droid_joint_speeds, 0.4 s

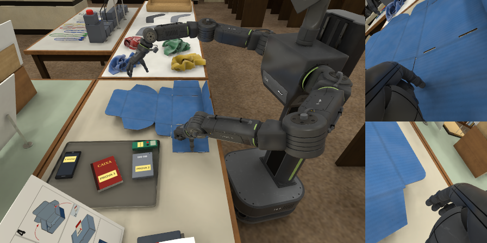R joints 98 39 -107 44 111 -54 -16, 698 -354 100, -6 -1 -100, 96 28 -6, 81, tips 13 -9 104, 18 87 105, 3 88 105, -11 87 102, -23 84 88. L joints 96 43 -113 93 115 -37 -35, 544 114 13, 1 -2 -100, -35 94 -2, 54, tips 12 7 104, 13 -83 105, 5 -36 62, -8 -34 55, -18 -33 50. Torso joints 567. Base. Camera 689 704 642, -16 -74 -65, -98 21 1

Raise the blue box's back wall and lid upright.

[-0.01, -0.02, 0.01, -0.04, 0.01, -0.01, -0.02, 0.00, 0.000, 0.000, 0.000, 0.000, 0.000, 0.000, 0.000, 0.000, 0.000, 0.000, 0.000, 0.000, 0.000, 0.000, 0.000, -0.04, -0.02, 0.01, -0.03, 0.00, 0.01, -0.02, 0.51, 0.002, -0.003, 0.001, 0.000, 0.000, 0.000, 0.000, 0.000, 0.000, 0.000, 0.000, 0.000, 0.000, 0.000, 0.000, -0.001, 0.000, 0.000, 0.000]
